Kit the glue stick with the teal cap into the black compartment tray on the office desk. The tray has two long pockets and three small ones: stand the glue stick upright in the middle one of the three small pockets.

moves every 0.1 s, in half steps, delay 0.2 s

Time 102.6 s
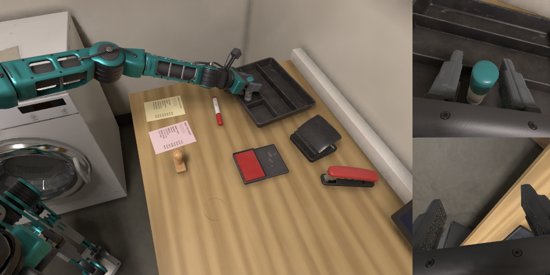C552 R432622270500600500548500588094e386578214 L537666439576550542548500412050e430610398

L469454484
L457440476
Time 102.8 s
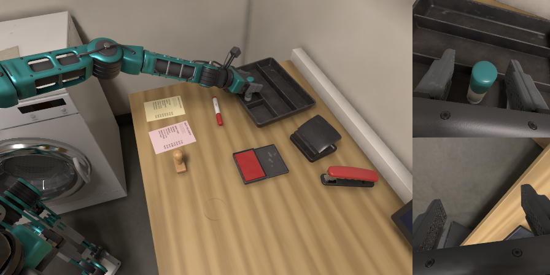C552 R432622270500600500548500588094e386578214 L535663438576550542548500412073e427607402

L446434471
L441436467
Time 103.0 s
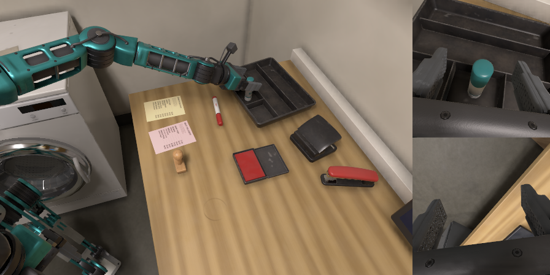C552 R432622270500600500548500588094e386578214 L531656436576550542548500412091e421601409

L441442467
L447448469500500500500
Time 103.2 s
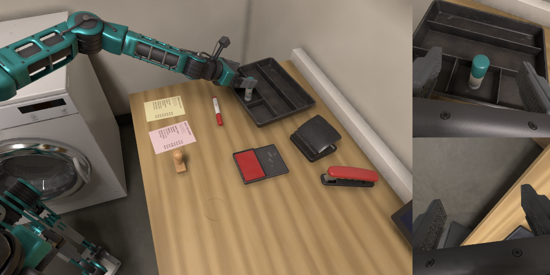C552 R432622270500600500548500588094e386578214 L524649432576550542548500412094e414594414

L457462476
L471476485
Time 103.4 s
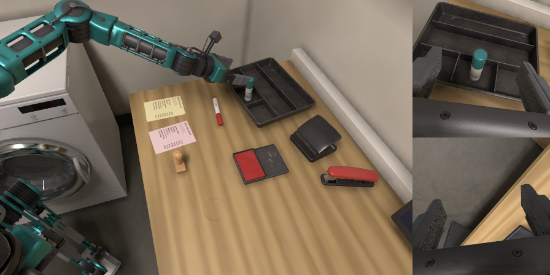C552 R432622270500600500548500588094e386578214 L520644429576550542548500412094e411591416

L486490491
L497498497
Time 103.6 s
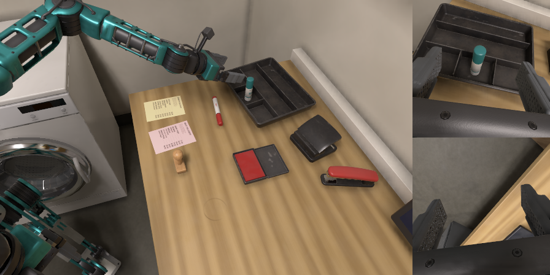C552 R432622270500600500548500588094e386578214 L515641427576550542548500412094e407587418

hold
hold
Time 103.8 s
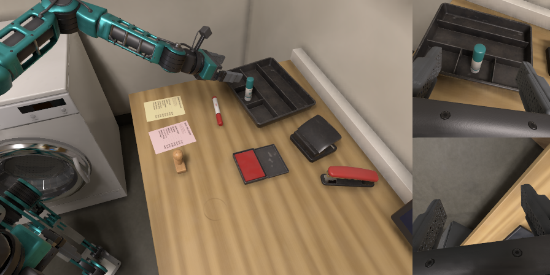C552 R432622270500600500548500588094e386578214 L514640426576550542548500412094e405586418

hold
hold
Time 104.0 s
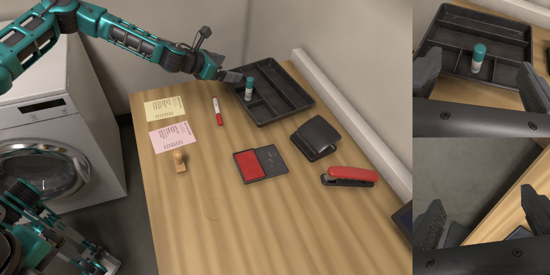C552 R432622270500600500548500588094e386578214 L514640426576550542548500412094e405586418

hold
hold
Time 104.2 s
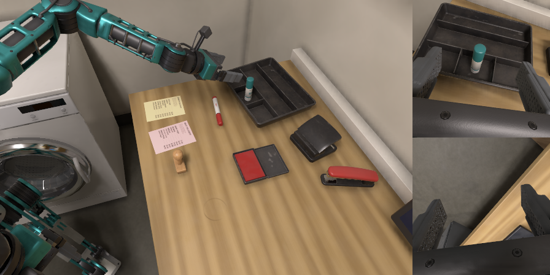C552 R432622270500600500548500588094e386578214 L514640426576550542548500412094e405586418

hold
hold
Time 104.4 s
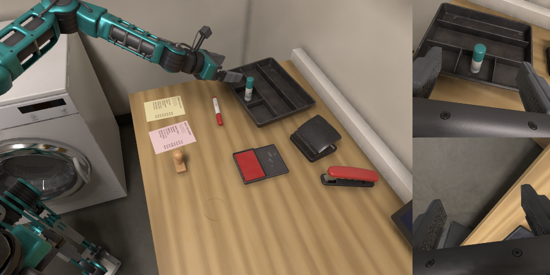C552 R432622270500600500548500588094e386578214 L514640426576550542548500412094e405586418

hold
hold
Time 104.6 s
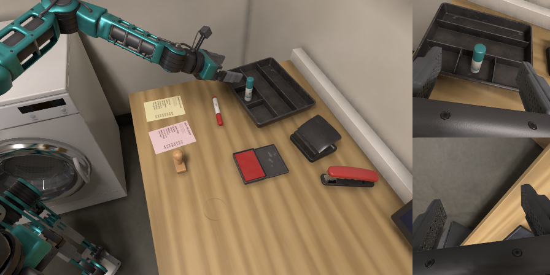C552 R432622270500600500548500588094e386578214 L514640426576550542548500412094e405586418

done
